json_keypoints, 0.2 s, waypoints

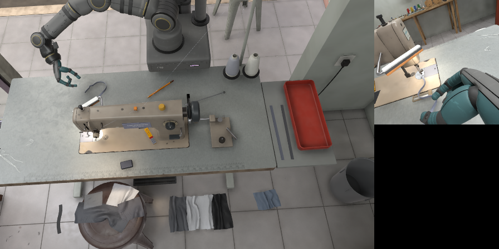R 246 -409 876, 22 83 -51, 87 -40 -28, 14, tips 13 21 105, 13 58 105, 6 36 62. Base. Camera 990 57 1942, -43 0 -91, 6 100 -2
{"arm": {"points": [220.0, -508.8, 937.2, 231.6, -402.0, 881.1, 261.1, -415.6, 871.5], "thumb": [12.9, 20.7, 104.6], "index": [12.6, 58.1, 105.2], "middle": [5.5, 36.2, 62.2]}, "base": [0.0, 0.0, 0.000]}

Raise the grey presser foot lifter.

{"arm": {"points": [243.3, -503.3, 898.3, 267.6, -391.8, 857.3, 297.9, -406.2, 850.4], "thumb": [12.9, 20.9, 104.6], "middle": [5.5, 36.3, 61.9]}}
